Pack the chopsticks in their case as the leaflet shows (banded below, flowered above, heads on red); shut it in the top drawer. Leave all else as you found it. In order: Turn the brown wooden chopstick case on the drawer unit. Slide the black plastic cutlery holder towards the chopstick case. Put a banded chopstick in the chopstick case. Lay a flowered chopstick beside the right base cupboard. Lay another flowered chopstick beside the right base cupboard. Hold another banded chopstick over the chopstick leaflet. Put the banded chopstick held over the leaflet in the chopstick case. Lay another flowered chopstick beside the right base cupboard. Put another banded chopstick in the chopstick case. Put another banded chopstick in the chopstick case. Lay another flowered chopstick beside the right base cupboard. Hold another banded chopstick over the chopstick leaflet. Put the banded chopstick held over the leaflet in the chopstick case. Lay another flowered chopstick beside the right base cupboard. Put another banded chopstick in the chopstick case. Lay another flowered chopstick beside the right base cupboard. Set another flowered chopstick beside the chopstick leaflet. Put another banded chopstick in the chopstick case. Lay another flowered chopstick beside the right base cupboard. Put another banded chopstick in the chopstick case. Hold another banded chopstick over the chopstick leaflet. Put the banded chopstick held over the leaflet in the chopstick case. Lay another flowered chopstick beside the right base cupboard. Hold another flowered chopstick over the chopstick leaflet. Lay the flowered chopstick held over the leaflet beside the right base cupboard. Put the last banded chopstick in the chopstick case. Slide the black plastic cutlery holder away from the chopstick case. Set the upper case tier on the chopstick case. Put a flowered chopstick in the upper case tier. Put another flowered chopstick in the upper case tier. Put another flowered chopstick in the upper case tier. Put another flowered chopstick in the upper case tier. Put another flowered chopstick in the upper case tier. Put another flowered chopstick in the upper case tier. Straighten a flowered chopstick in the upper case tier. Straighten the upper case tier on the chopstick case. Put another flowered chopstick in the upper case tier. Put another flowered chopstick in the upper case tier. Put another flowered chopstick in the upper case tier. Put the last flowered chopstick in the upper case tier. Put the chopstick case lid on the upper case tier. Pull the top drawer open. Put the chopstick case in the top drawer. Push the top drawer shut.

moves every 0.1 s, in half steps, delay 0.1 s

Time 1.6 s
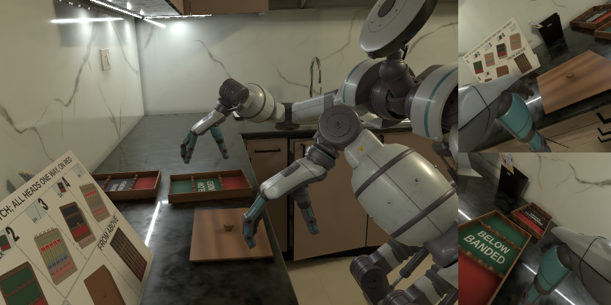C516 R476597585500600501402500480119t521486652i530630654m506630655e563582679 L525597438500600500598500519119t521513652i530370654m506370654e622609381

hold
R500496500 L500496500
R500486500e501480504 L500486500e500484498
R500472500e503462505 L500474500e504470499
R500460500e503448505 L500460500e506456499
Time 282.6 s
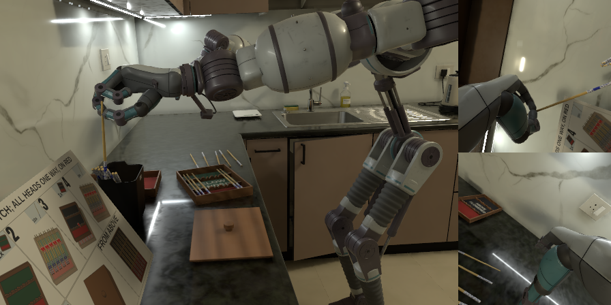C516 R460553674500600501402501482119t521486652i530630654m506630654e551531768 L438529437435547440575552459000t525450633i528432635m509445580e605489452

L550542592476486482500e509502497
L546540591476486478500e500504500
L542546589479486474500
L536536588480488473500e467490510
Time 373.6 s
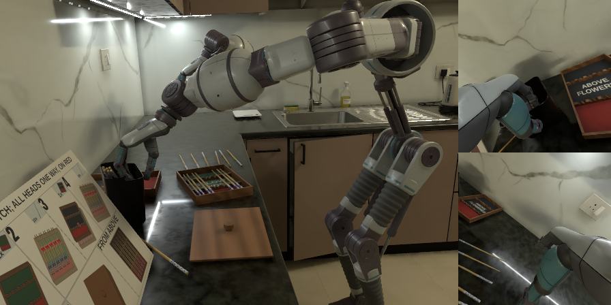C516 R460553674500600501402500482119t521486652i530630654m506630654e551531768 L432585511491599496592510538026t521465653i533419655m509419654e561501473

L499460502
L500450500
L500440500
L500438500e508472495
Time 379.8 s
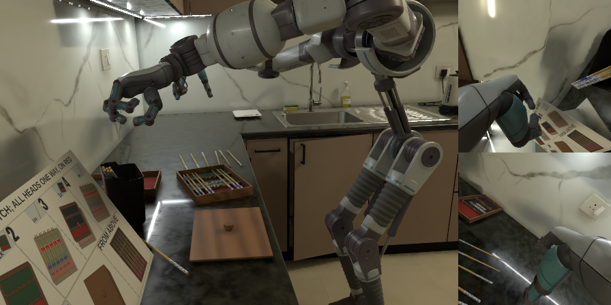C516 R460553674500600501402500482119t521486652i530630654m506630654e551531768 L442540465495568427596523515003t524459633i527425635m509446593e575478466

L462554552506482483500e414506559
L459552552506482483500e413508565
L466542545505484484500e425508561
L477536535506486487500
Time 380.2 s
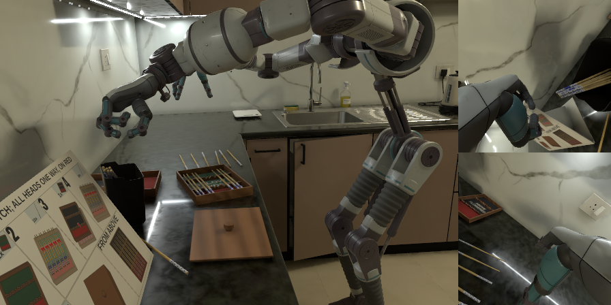C516 R460553674500600501402501482119t521486652i530630654m506630654e551531768 L435550475512571431595511528003t524459633i527425635m509446593e559479476

L485522524504490491500
L489520517503494495500
L491512511502496497500
L494506506
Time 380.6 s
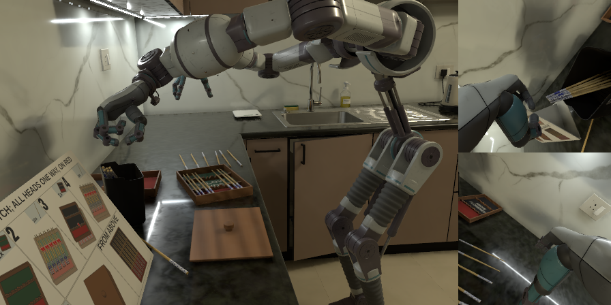C516 R460553674500600501402500482119t521486652i530630654m506630654e551531768 L433555479521572434594505534003t524459633i527425635m509446593e550482484

hold
L500502500
hold
hold
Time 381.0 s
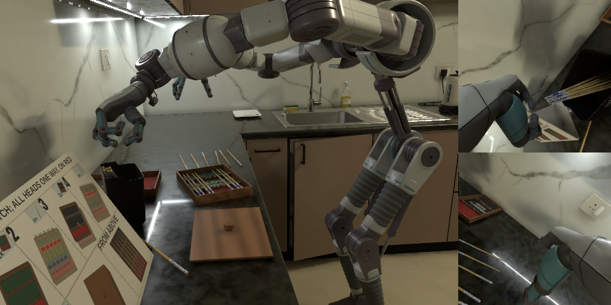C516 R460553674500600501402500482119t521486652i530630654m506630654e551531768 L432556480522572434594504535003t524459633i527425635m509446593e549483486

hold
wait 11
L501502498497510508500t500498500i500501501
L503506499497522515500t500497499i500501500
L507510497497528519500t500498500i500501500
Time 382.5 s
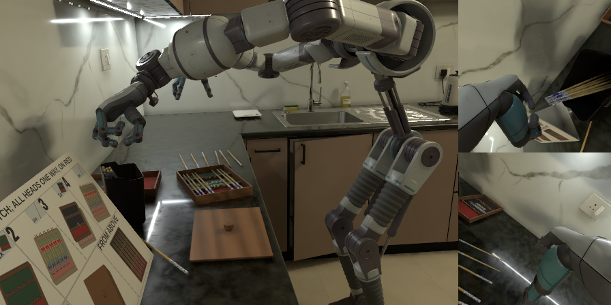C516 R460553674500600501402500482119t521486652i530630654m506630654e551531768 L432556480519572433594506532002t524458634i527425635m509446593e550483485

L508508495496530521500
L505510496496530521500e550506456
L502510497497530519500
L502510497497530519500
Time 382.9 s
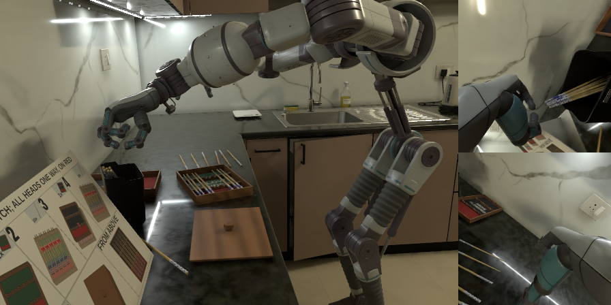C516 R460553674500600501402500482119t521486652i530630654m506630654e551531768 L432558479495571429597520513000t524456633i527426635m509446593e560484475

L505510496497530519500
L506512494498530522500
L504512493498530522500
L504512493496530521500e547528468
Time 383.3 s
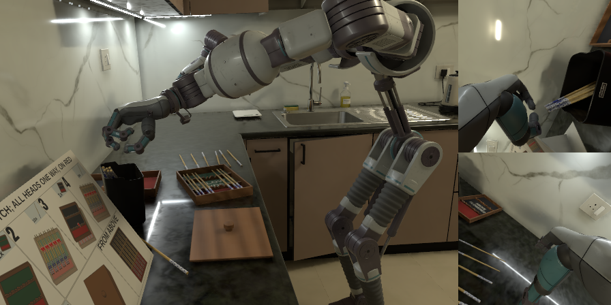C516 R460553674500600501402500482119t521486652i530630654m506630654e551531768 L431559479471566431594533492000t524456633i527426635m509446593e570488467

L503510495497530519500
L502510494497530519500
L503510492498530522500
L504512491498530522500
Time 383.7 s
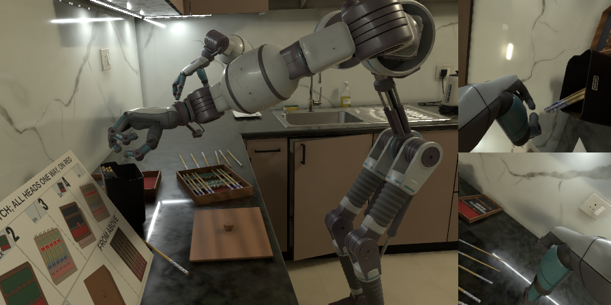C516 R460553674500600501402500482119t521486652i530630654m506630654e551531768 L431561478448559438585545473000t524456633i527426635m509446593e579494461

L504512491496530521500
L501512491496530521500
L503512492496530521500e535548487
L501512491497528519500e527542491
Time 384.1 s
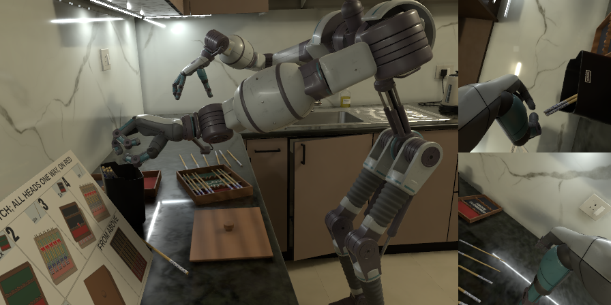C516 R460553674500600501402500482119t521486652i530630654m506630654e551531768 L431563477429549449570556455000t524456633i527426635m509446593e588504457

L500510493496524517500
L498510496498514511500
L496512502
L495510504
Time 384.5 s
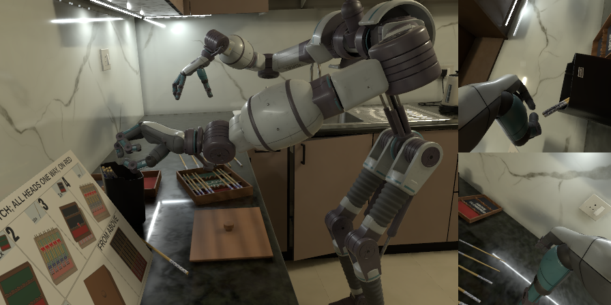C516 R460553674500600501402500482119t521486652i530630654m506630654e551531768 L430565476417540460556561444000t524456633i527426635m509446593e591511456

L495508504
L496504502
L497502501
hold
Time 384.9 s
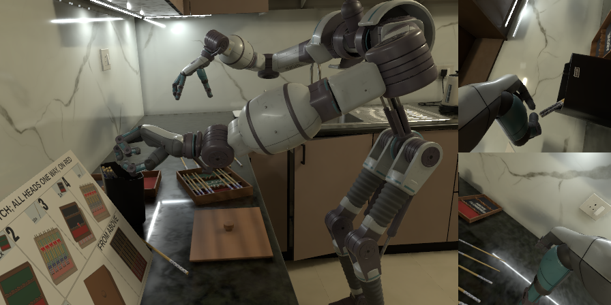C516 R460553674500600501402500482119t521486652i530630654m506630654e551531768 L429566477417539461556562444000t524456633i527426635m509446593e590513457

hold
hold
L495518516
L490536527
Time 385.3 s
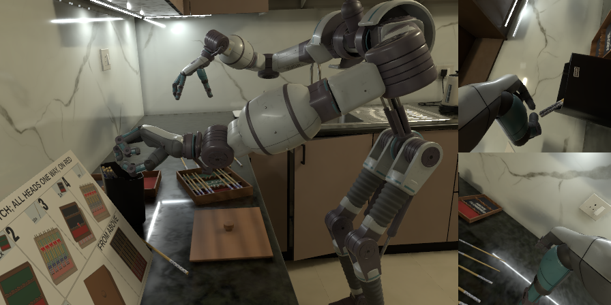C516 R460553674500600501402500482119t521486652i530630654m506630654e551531768 L429566477417539461556562444000t524456633i527426635m509446593e590513457

L485544526
L482534512
L479524503e474508514
L481518492
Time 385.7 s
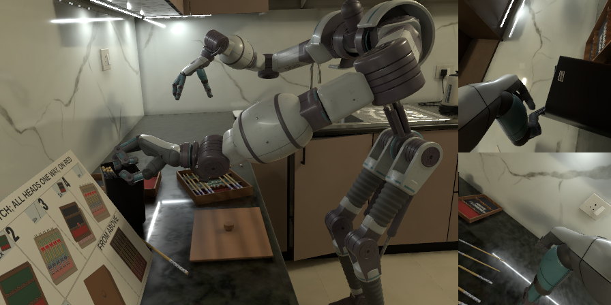C516 R460553674500600501402501482119t521486652i530630654m506630654e551531768 L426574482417539461555562444000t524456633i527426635m509446593e585517459

L488508492
hold
hold
L500498500
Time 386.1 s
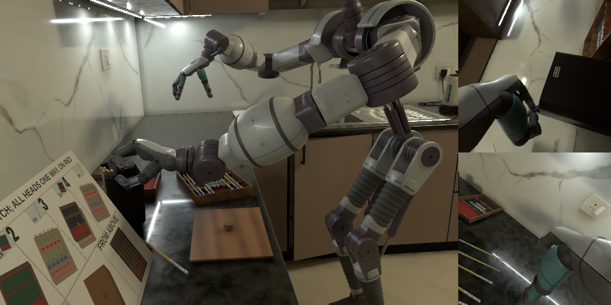C516 R460553674500600501402501482119t521486652i530630654m506630654e551531768 L424576481417539461556562444000t524456633i527426635m509446593e582518461

Lt500499500i500501500
Lt500496500i501505500
hold
Lt500496500i501505500
Lt500501500i499500500
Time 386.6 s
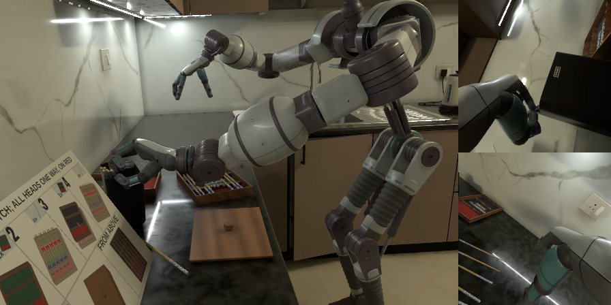C516 R460553674500600501402500482119t521486652i530630654m506630654e551531768 L424576481417539461556562444000t524454634i527429635m509446593e582517461

Lt500499499i500502499m500500499
Lt500498498i500503498m500501496
hold
Lt501497498i501504498m500500496
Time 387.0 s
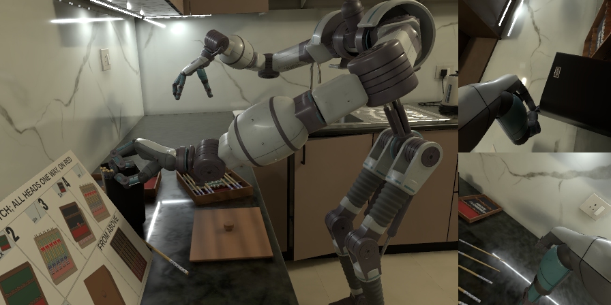C516 R460553674500600501402500482119t521486652i530630654m506630654e551531768 L424576481417539461556562444000t524453633i527430635m509446592e582517461

Lm500500496
Lt501497499m500500496
Lm500500496
Lt500498499i500503499m500500497
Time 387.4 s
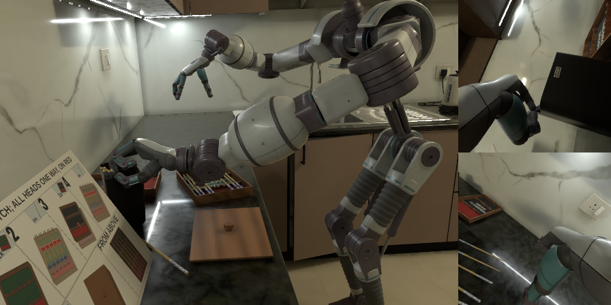C516 R460553674500600501402500482119t521486652i530630654m506630654e551531768 L424576481417539461555562444000t524453633i528431635m509446586e582517461

Lt500499500i500501500m500500499
Lt500501500i500499500m500500502
hold
Lt500502500
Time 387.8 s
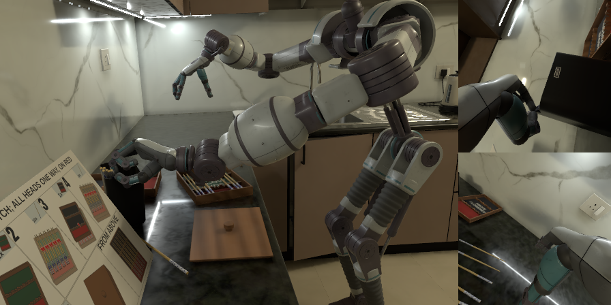C516 R460553674500600501402500482119t521486652i530630654m506630654e551531768 L424576481417539461556562444000t524453633i527430635m509446584e582517461

Li500499500
Lt500502500i500498500
hold
hold
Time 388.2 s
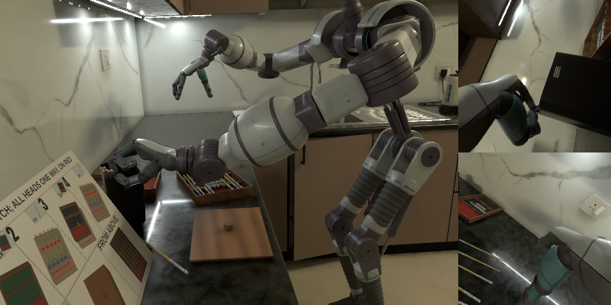C516 R460553674500600501402500482119t521486652i530630654m506630654e551531768 L424576481417539461556562444000t524455633i527429635m509446586e582517461

L500498500t500501500m500500503
L502498501m500500505
L503498502i499499500m500500505
Lm500500504
Lt500501500
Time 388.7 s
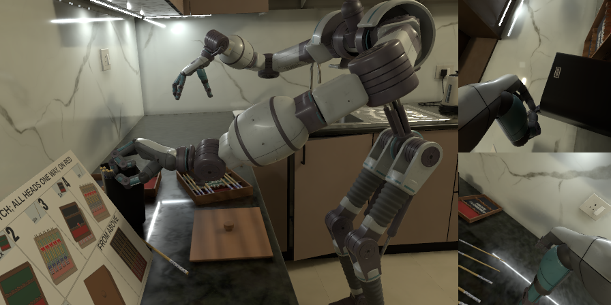C516 R460553674500600501402500482119t521486652i530630654m506630654e551531768 L424576481417539461556562444000t524456633i527427635m509446590e583517461

hold
Lt500499500i500501500m500499501
Lt500496500i500504500
Lt500495500i500505500
Li500505500
Lt500497500i500505500
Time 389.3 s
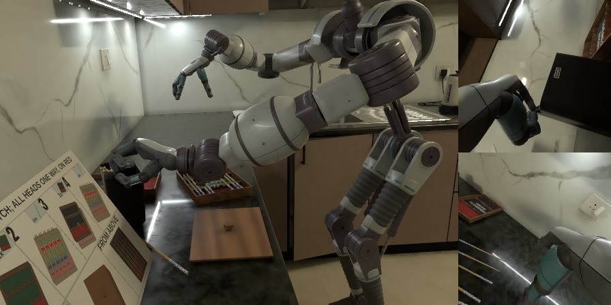C516 R460553674500600501402500482119t521486652i530630654m506630654e551531768 L424576481417539461556562444000t524453633i527430636m509445593e583517461

Lt500501500i500501500
Lt501499499i501502498m500500498
Lt501498498i501503497m500501496
Lt501497498i501504498
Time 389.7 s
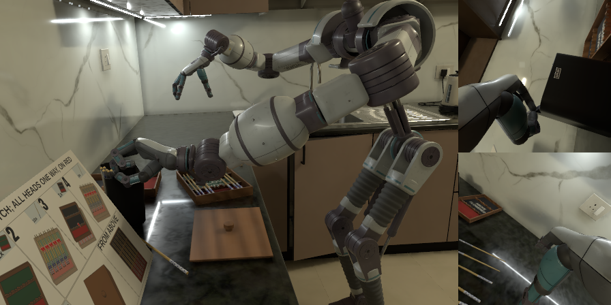C516 R460553674500600501402500482119t521486652i530630654m506630654e551531768 L424576481417539461556562444000t524453633i527431636m509445593e583517461

Lm500500496
Lm500500496
Lm500500496
Lm500500496
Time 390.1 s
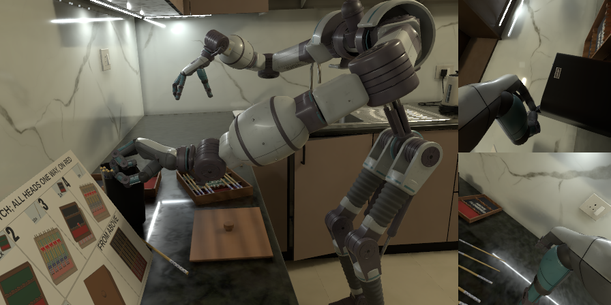C516 R460553674500600501402500482119t521486652i530630654m506630654e551531768 L424576481417539461556562444000t524453633i528432636m509446588e583517461

hold
L502494494m500500496
L501488487
L503480481
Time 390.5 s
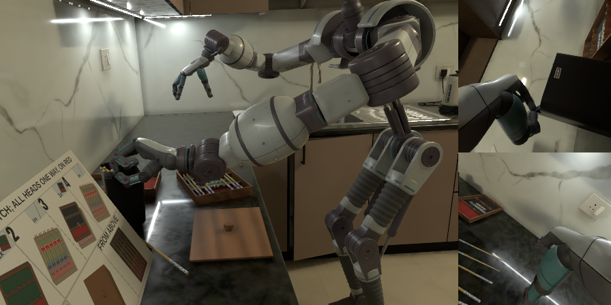C516 R460553674500600501402500482119t521486652i530630654m506630654e551531768 L424575481417539461556562444000t524453633i528432636m509446583e583517460

L501480479m500499499
L501472472501500498500
L501462462500498496500
L503450452502494494500e518466488
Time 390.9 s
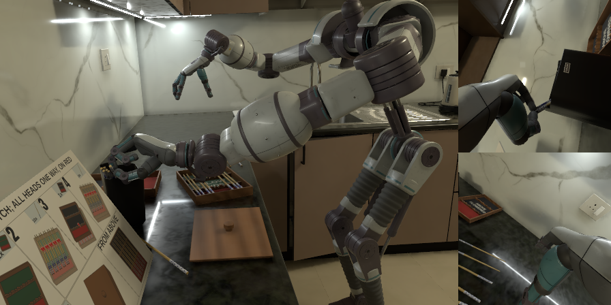C516 R460553674500600501402500482119t521486652i530630654m506630654e551531768 L425571476417540461556561444000t524453633i528432635m509445581e585515459

L502446449500492493500
L502450453500494493500
L502458461499496494500
L501470469500496496500
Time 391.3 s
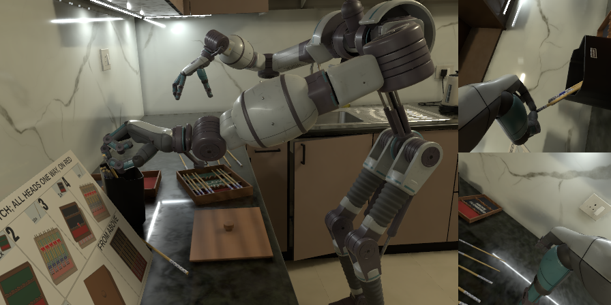C516 R460553674500600501402500482119t521486652i530630654m506630654e551531768 L425561466421543457561559447000t524453633i528432635m509445581e589509457

L500478478
L500486486501498498500
L500492493
L500496496
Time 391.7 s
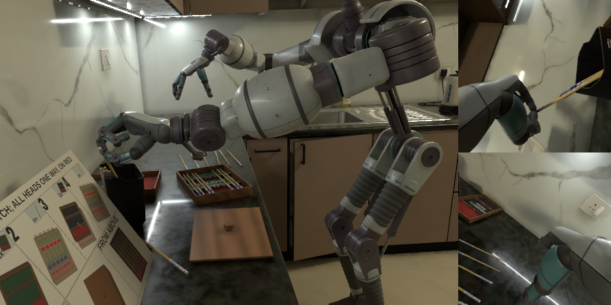C516 R460553674500600501402500482119t521486652i530630654m506630654e551531768 L425556461422545456563558448000t524453633i528432635m509445581e591507456

hold
hold
hold
L499472476499496494500e501472498
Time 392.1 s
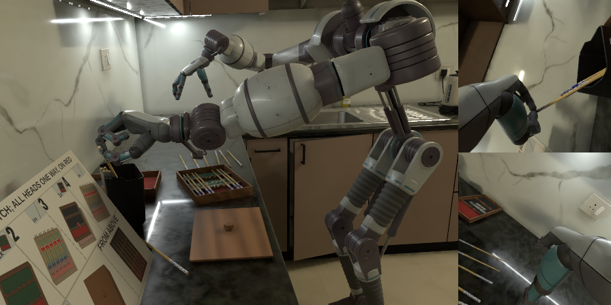C516 R460553674500600501402500482119t521486652i530630654m506630654e551531768 L425555460423545456563558448000t524453633i528432635m509445581e591507456

L499444450498492492500e509452497
L501422436501490491500e512442496
L504432436502492489500e508442498
L501432436500494493500
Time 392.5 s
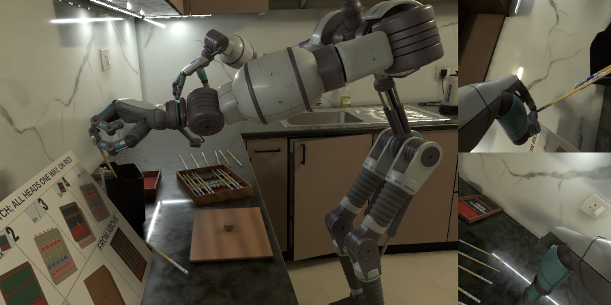C516 R460553674500600501402500482119t521486652i530630654m506630654e551530768 L425546452427548452568555451000t524453633i528432635m509445581e592499455

L500432438500496496500
L500444445
L501452455
L502466468
